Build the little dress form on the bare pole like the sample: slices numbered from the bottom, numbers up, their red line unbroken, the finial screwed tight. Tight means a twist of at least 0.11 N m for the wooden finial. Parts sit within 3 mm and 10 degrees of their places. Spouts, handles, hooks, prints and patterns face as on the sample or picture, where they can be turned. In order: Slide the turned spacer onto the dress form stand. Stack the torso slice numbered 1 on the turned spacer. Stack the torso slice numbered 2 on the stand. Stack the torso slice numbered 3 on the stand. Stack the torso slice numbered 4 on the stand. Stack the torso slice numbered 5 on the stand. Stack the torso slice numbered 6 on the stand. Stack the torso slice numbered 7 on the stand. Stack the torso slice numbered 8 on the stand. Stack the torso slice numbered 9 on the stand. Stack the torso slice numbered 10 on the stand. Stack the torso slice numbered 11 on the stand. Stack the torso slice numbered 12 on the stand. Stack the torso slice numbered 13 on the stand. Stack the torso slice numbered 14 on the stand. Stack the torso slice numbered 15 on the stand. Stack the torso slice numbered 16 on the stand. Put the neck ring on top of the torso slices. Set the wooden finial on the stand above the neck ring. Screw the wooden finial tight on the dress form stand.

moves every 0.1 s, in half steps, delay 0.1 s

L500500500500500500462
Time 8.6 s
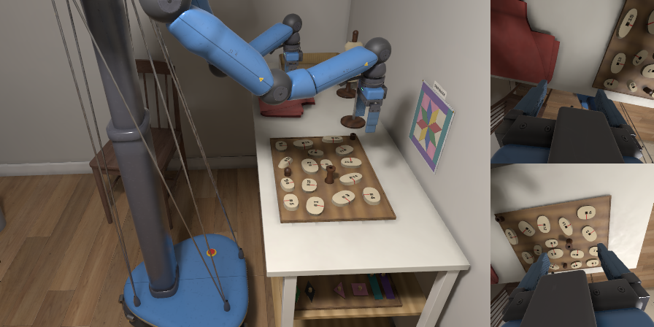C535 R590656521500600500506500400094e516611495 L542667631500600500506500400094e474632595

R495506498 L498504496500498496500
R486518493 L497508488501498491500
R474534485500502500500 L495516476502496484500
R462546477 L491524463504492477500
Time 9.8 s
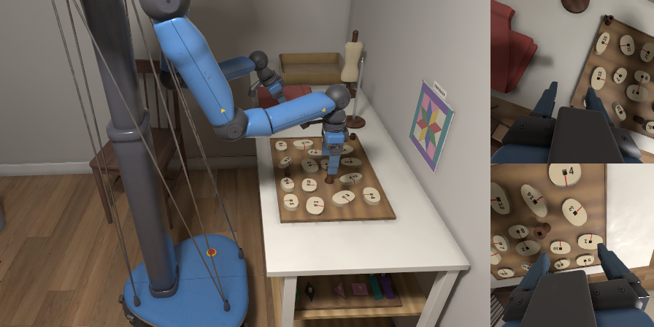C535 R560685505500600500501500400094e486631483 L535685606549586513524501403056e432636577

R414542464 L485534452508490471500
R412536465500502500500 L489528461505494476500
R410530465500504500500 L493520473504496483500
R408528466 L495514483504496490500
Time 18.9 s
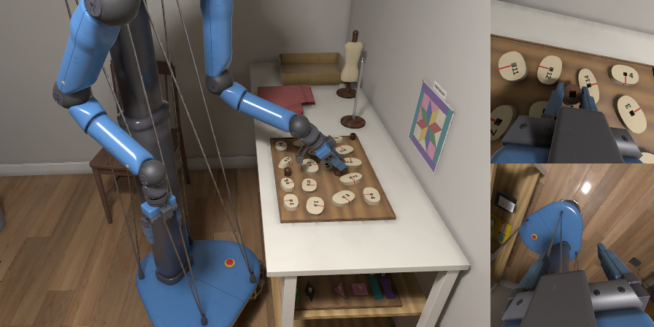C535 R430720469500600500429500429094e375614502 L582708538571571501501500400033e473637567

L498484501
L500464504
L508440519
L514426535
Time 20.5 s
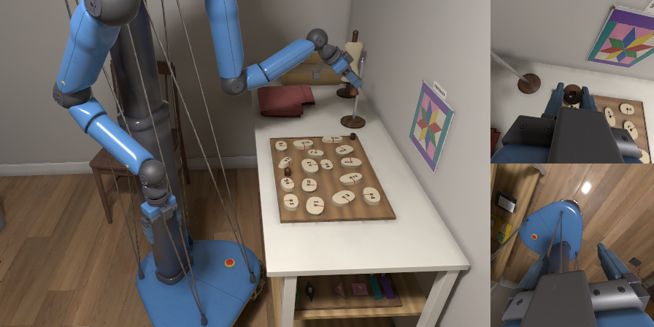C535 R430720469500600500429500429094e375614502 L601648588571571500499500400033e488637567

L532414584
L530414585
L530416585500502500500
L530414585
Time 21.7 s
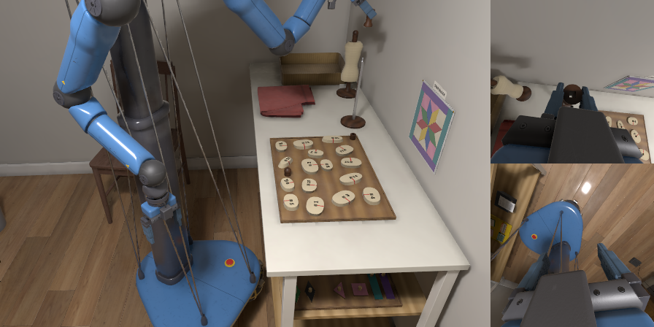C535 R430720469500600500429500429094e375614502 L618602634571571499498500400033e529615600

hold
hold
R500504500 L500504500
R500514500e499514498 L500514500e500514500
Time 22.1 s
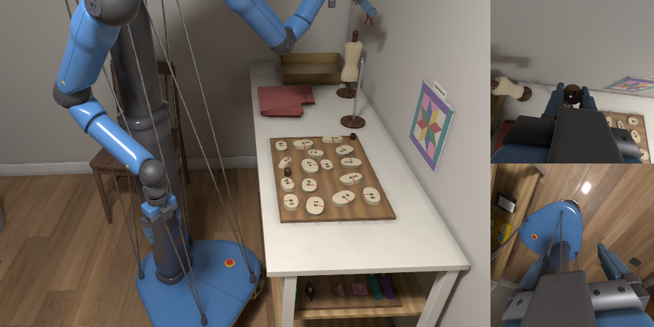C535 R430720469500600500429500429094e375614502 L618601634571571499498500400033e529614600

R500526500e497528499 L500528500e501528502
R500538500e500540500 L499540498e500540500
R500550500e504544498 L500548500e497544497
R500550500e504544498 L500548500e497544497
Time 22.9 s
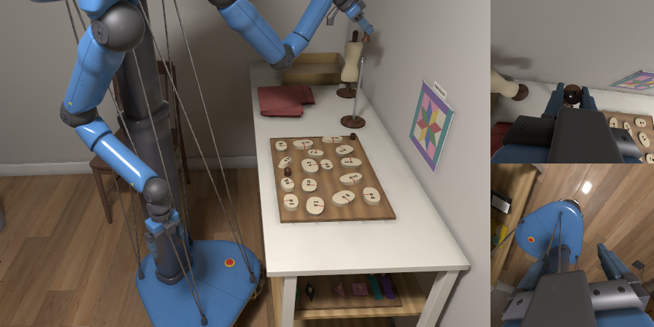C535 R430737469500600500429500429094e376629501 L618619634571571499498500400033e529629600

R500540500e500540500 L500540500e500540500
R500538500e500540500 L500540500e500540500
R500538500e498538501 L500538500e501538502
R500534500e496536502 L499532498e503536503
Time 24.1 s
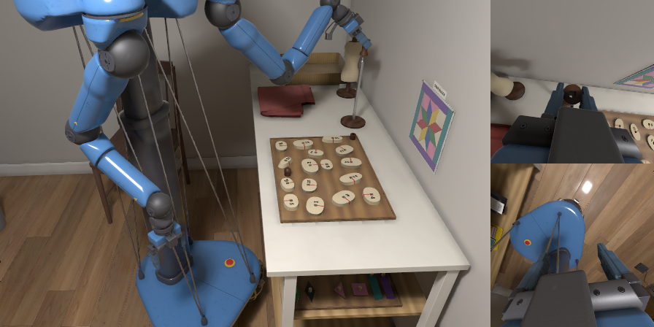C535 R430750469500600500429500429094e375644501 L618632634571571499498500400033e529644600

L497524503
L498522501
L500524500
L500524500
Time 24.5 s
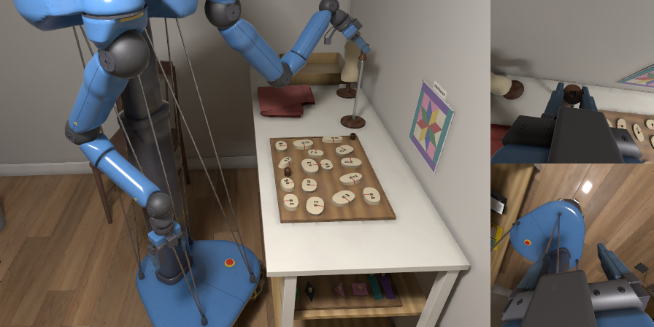C535 R430750469500600500429500429094e375644501 L618637634571571499498500400033e527646599

L500526500
L500530500
L500540500
L500548500
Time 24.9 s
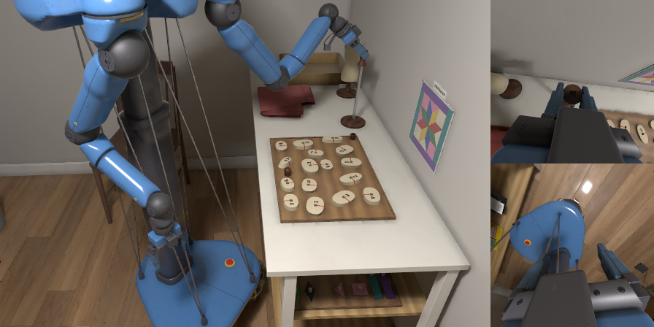C535 R430750469500600500429500429094e375644501 L618643635571571499498500400033e525648597

L498554501
L498554501
L500556500
L500556500
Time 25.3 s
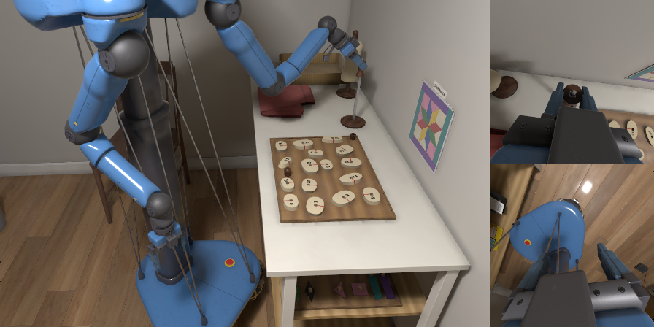C535 R430750469500600500429500429094e375644501 L618655635571571499498500400033e521652594

L497556499
L498554501
L500556500
L500556500
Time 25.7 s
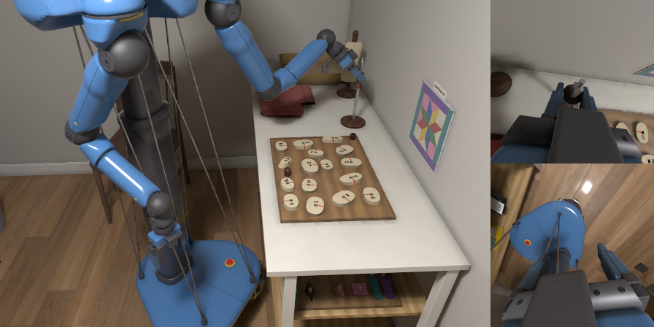C535 R430750469500600500429500429094e374644501 L618668635571571498498500400033e517655591

L498554501
L498554501
L498556501
L500556500
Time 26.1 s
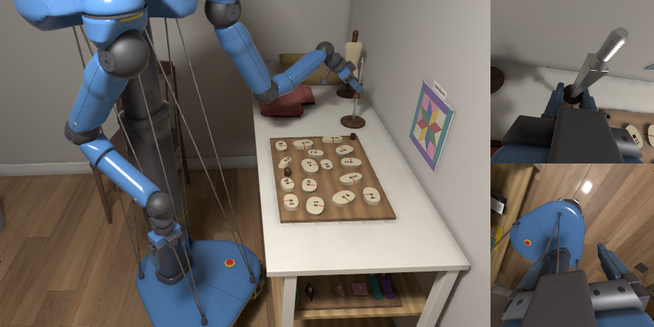C535 R430750469500600500429500429094e374644501 L618680635571571499498500400033e514657589

L500556500
L498554501
L498554501
L498554501
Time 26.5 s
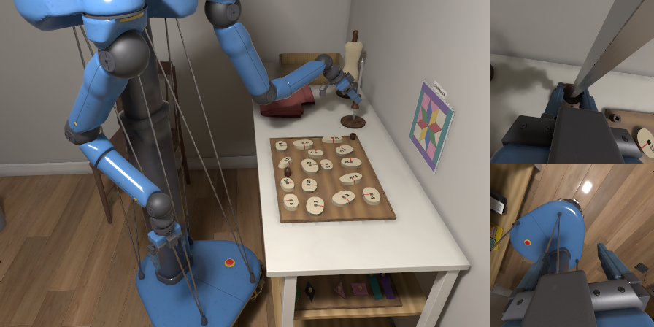C535 R430750469500600500429500429094e374644501 L618693635571571498498500400033e512658588

L500552500
L500546500
L498534501
L498522501500500500512
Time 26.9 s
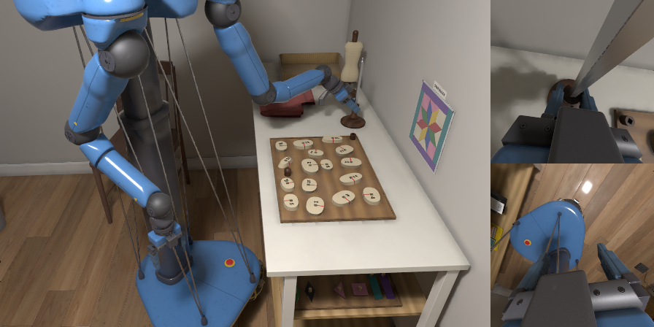C535 R430750469500600500429500429094e374644501 L618704635571571499498500400033e512658588

L500512500
hold
hold
L500500500
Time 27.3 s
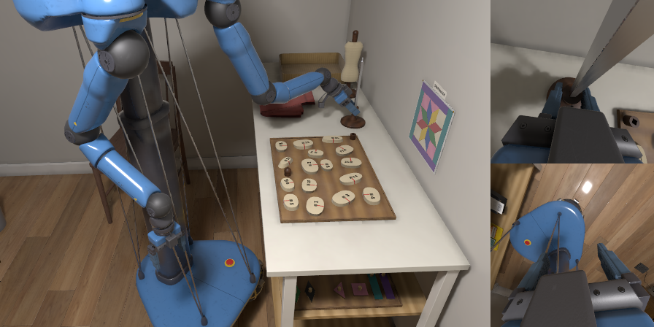C535 R430750469500600500429500429094e374644501 L617706635571571499498500400045e512658588

hold
hold
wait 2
L485490500
L466480497500502500500
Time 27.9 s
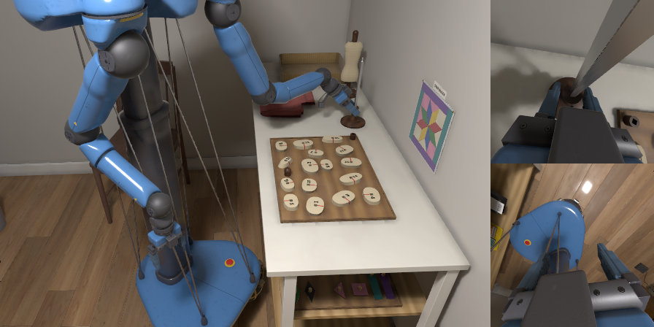C535 R430750469500600500429500429094e374644501 L617706635571571499498500400045e512658588

L446474485500506500500
L434470465500514500500
L434480428500526500500
L441492392500540500526
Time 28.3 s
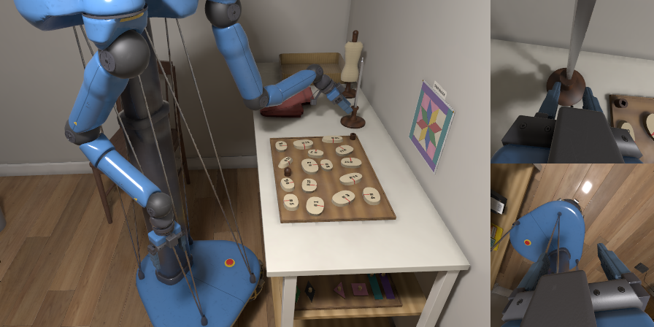C535 R430750469500600500429500429094e374644501 L607701631570571495493500400045e503662583

R502500499 L448500374500546500500
L453504370498548501500
L455506369498548501500
L455506369500548500500
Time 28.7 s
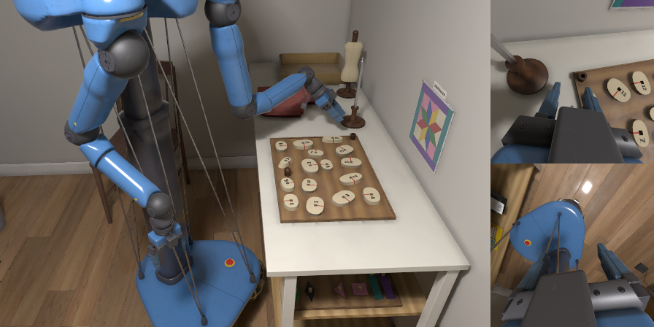C535 R430750469500600500429500429094e374644501 L594700605565571473462500408045e492666573

L453504370500548500500
L453504370498550501500
L453506370498550501500
L454506372498548501500
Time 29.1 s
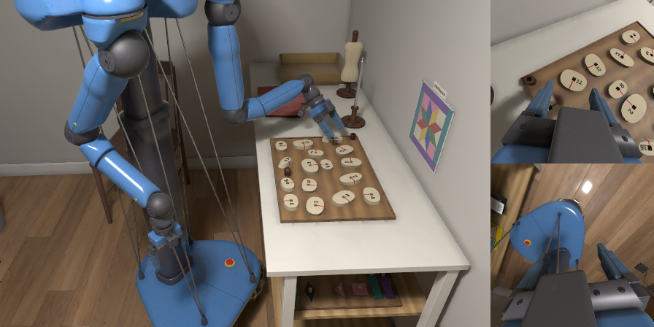C535 R430750469500600500429500429094e374644501 L584701577551571452432501427071e484667566

L452506373498548501500
L450504373498548501500
L452504373498548501500
L452504373498548501500
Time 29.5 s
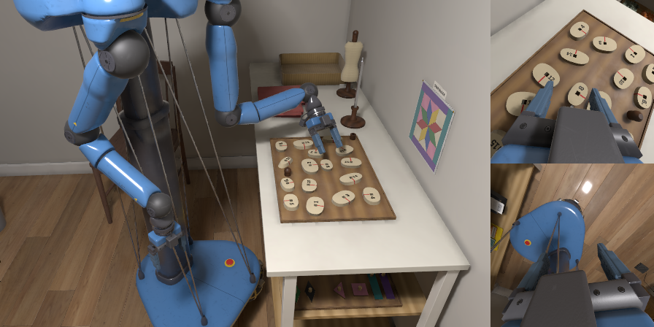C535 R430750469500600500429500429094e374644500 L573702549531571437410500456071e479667564

L450506373498548501500
L451506375498546501500
L455504380500544500500
L456504386500544500500
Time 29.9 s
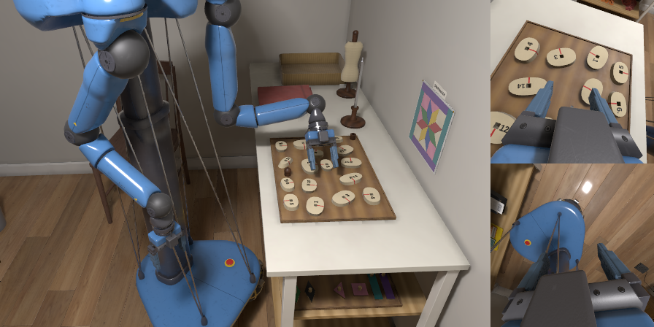C535 R430750469500600500429500429094e374644500 L562703522507571430401500490071e479667564

L462504401498538501500
L470502422498530501500
L479500444497522499500
L487502462498514501500
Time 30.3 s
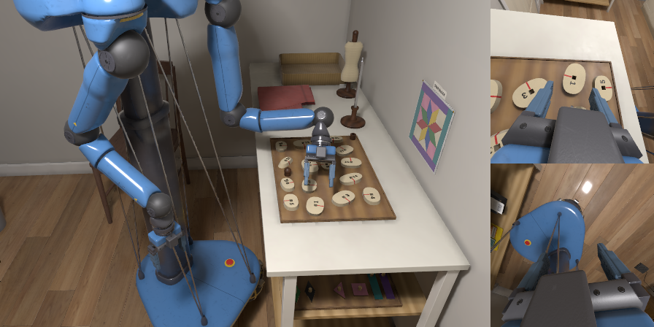C535 R430750469500600500429500429094e374644500 L554704501487571431402499518071e485667563

L494500481500506500500
L497500493500502500500
hold
hold
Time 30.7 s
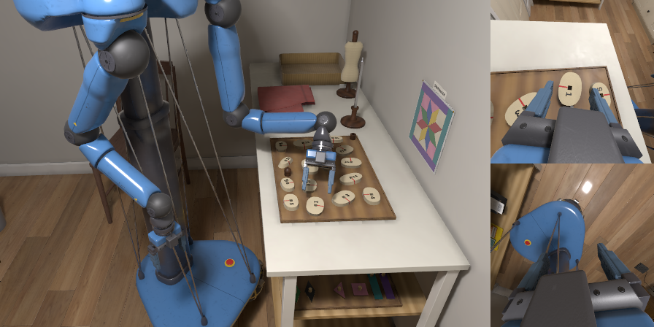C535 R430750469500600500429500429094e374644500 L552704495483571432403500524071e487667562

L499506492
L498514484500500500497
L495524476
L494530474
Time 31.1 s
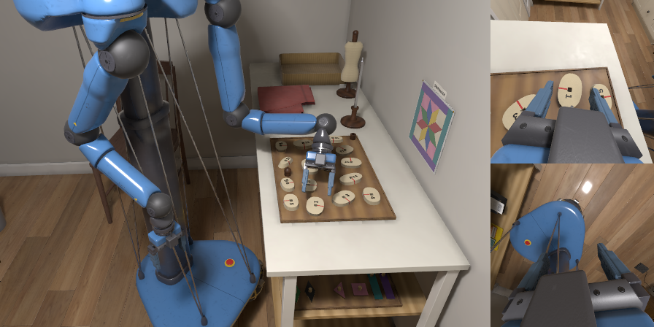C535 R430750469500600500429500429094e374644500 L552706494482571432403500524071e487667562

L496530480
L498530490500500500497
L499524498
L500518500499500498497
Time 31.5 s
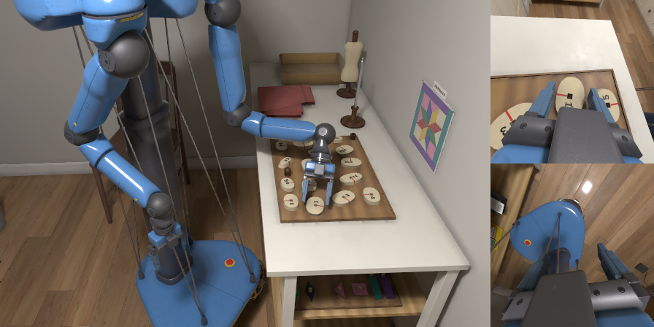C535 R430750469500600500429500429094e374644500 L551713489482571432403499524065e488667561

hold
L500502500500500500497
L500500500
L500500500500500500497
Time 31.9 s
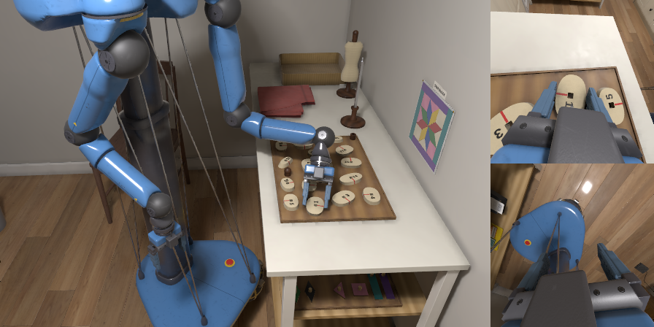C535 R430750469500600500429500429094e374644500 L551715489483571431403500525059e488667561

hold
L500500500500500500497
hold
hold
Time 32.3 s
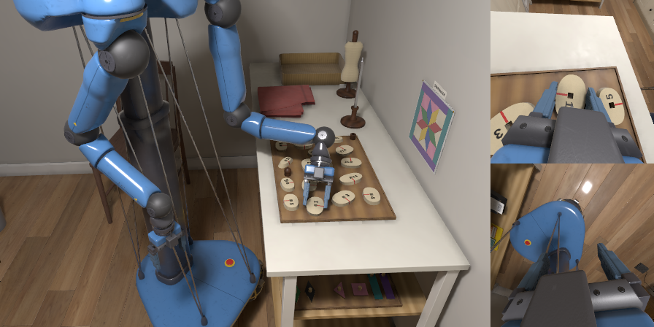C535 R430750469500600500429500429094e374644500 L551715489483571431403500525056e488667561

L500480500500498500497
L504458505500496500500
L519440525502482499500
L537430548504466498500
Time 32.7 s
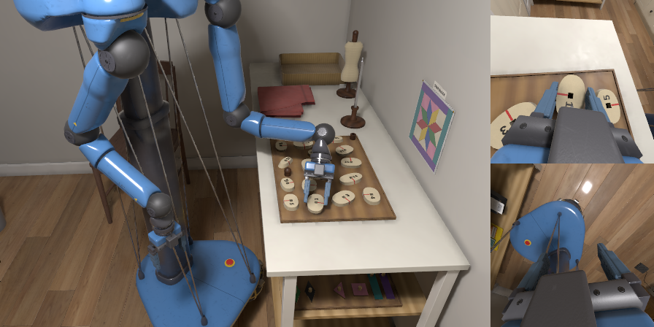C535 R430750469500600500429500429094e374644500 L551711490484571431403500523053e487667561

L549430566506454498497
L560434579505446496500
L565438584507442497500
L566442583507440497500
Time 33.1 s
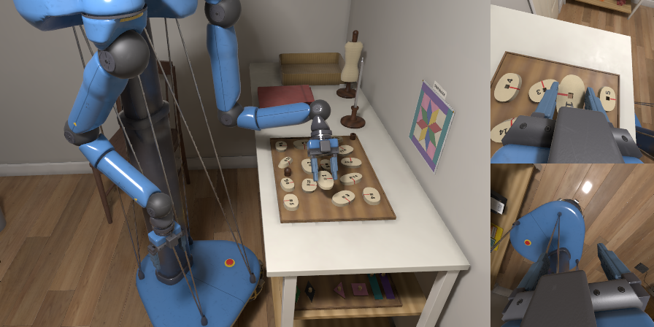C535 R430750469500600500429500429094e374644500 L562695504508573432401502490052e481667564

L566444583507440497500
L567444585508442499500
L568442587506442500500
L566442587507440501500
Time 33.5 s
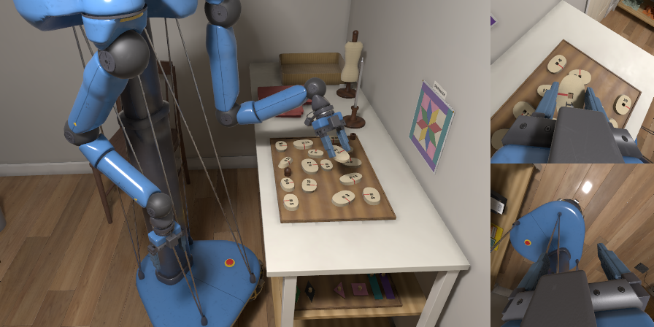C535 R430750469500600500429500429094e374644500 L576682522537576447415505448052e481667564

L566444587509440501500
L567444589509440501500
L567442589508440503500
L565442590508440503500
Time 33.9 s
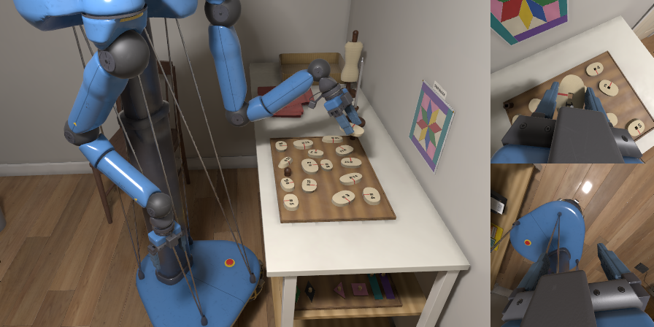C535 R430750469500600500429500429094e374644500 L590670542555579473446508416052e491667563

L565442590508442503500
L565442590507442506500
L565442590507440506500
L561444590506440504500
